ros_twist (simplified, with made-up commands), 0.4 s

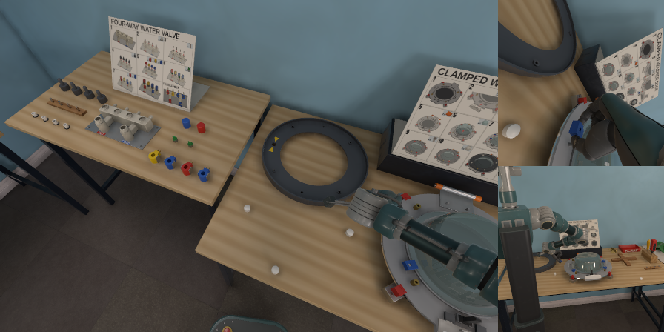R 463 -349 914, -18 -48 -86, 93 -37 1, 9, tips 15 31 124, 16 65 125, 7 45 62, -10 43 56, -22 42 51. Base. Camera 124 4 1603, 56 8 -82, 13 -99 0

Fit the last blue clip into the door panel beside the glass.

twist: {linear: {x: 0.019, y: -0.191, z: -0.031}, angular: {x: -0.01, y: 0.00, z: -0.31}}
gripper: {position: 0.000}
thumb: {thumb_x: 0.004, thumb_y: 0.001, thumb_z: -0.001}
index: {index_x: 0.000, index_y: 0.000, index_z: 0.000}
middle: {middle_x: 0.000, middle_y: 0.000, middle_z: 0.000}
ring: {ring_x: 0.000, ring_y: 0.000, ring_z: 0.000}
little: {little_x: 0.000, little_y: 0.000, little_z: 0.000}
cmd_vel: {linear: {x: 0.000, y: 0.000}, angular: {z: 0.000}}
